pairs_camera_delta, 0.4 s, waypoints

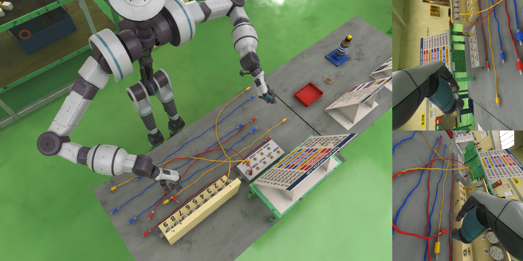R -122 311 1517, 10 80 59, 98 -18 8, 12, tips 22 35 154, 23 81 155, 9 54 93. L 444 -188 1648, 79 41 46, 12 -84 53, 14, tips 21 -34 153, 23 -82 154, 9 -54 93. Base. Camera 1580, 0 -48 -88

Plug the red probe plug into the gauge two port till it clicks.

R: position x=+1 y=+18 z=+9 rotation rx=-9.2 ry=-8.1 rz=-23.5 grip=+1 thumb thumb_x=+0 thumb_y=-1 thumb_z=+0 index index_x=+0 index_y=+0 index_z=+0 middle middle_x=+0 middle_y=+0 middle_z=+0 | L: position x=+0 y=+0 z=+0 grip=+1 thumb thumb_x=+1 thumb_y=+1 thumb_z=+0 index index_x=+0 index_y=-1 index_z=+0 middle middle_x=+0 middle_y=+0 middle_z=+0 | base forward=+0 left=+0 turn_left=+0.0
